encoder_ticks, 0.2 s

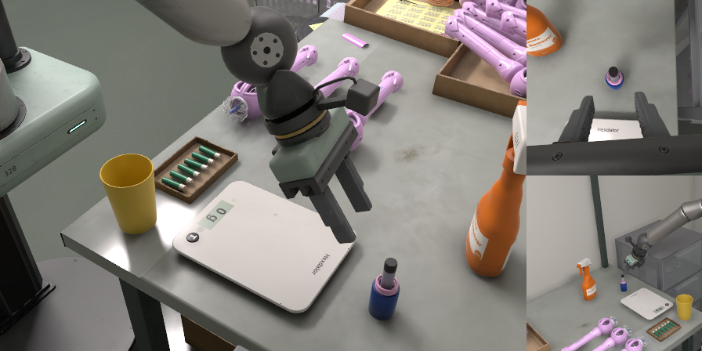R joints 21 36 37 101 -56 24 -135, 673 71 146, 52 6 -85, 11 -99 0, 45. Torso joints 445. Camera 842 -370 611, -42 63 -66, 84 54 -1
2289,2463,2473,3200,1414,2326,511,45,445

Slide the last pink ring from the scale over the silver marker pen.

2314,2435,2497,3224,1436,2333,496,45,445
